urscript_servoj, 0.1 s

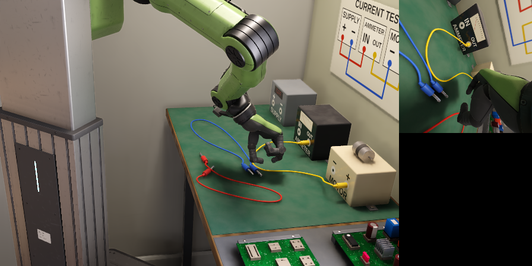R joints -58 69 123 -80 86, 167 -496 51, -39 -36 -85, 74 -67 -6, 13, tips 17 27 106, 17 66 107, 7 44 74, -10 40 66. Torso joints 751. Base. Camera -914 -831 670, 81 41 -43, 47 -88 4
servoj([-1.0053, 1.1983, 2.1435, -1.4027, 1.4988])
rq_move(221)
set_thumb([0.017, 0.027, 0.106])
set_index([0.017, 0.066, 0.107])
set_middle([0.007, 0.044, 0.074])
set_ring([-0.010, 0.040, 0.066])
set_torso([0.751])
set_base([0.000, 0.000, 0.0000])

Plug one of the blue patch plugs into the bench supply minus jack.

servoj([-1.0080, 1.2028, 2.1458, -1.3900, 1.5174])
rq_move(220)
set_index([0.017, 0.067, 0.108])
set_ring([-0.010, 0.040, 0.065])
set_base([0.000, 0.000, 0.0003])
